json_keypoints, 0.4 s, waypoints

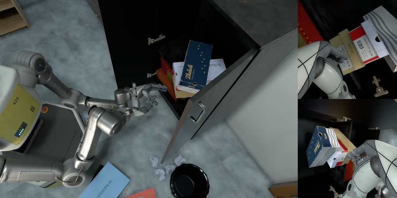R 623 249 771, -4 100 -1, 69 2 -72, 104, tips 9 -10 133, 25 113 135, 7 113 135, -11 113 132. L 689 373 539, 97 -24 8, -25 -96 14, 104, tips 9 10 133, 25 -111 135, 6 -112 136, -11 -113 132. Camera 735 -185 1608, -9 43 -90, 97 25 2
{"right": {"points": [626.9, 129.1, 772.6, 580.0, 247.9, 816.3, 665.1, 250.2, 726.6], "thumb": [8.8, -9.9, 133.1], "index": [25.1, 112.6, 134.8], "middle": [6.9, 112.8, 135.5], "ring": [-11.4, 113.2, 131.5]}, "left": {"points": [572.9, 401.9, 530.3, 673.8, 313.9, 548.1, 704.4, 432.4, 530.4], "thumb": [8.8, 10.0, 133.0], "index": [25.0, -111.2, 135.3], "middle": [6.3, -112.4, 135.6], "ring": [-11.2, -112.8, 131.8]}}

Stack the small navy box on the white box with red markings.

{"right": {"points": [625.7, 128.0, 772.5, 578.6, 246.7, 816.1, 663.7, 249.2, 726.6], "thumb": [8.9, -9.5, 133.3], "index": [25.1, 111.7, 134.9], "middle": [7.0, 113.0, 135.4]}, "left": {"points": [571.0, 403.0, 524.4, 671.5, 314.7, 542.8, 702.6, 433.1, 525.5], "thumb": [9.3, 9.7, 133.1], "index": [25.1, -112.0, 135.0], "middle": [6.4, -111.8, 135.6], "ring": [-11.2, -112.9, 131.8]}}
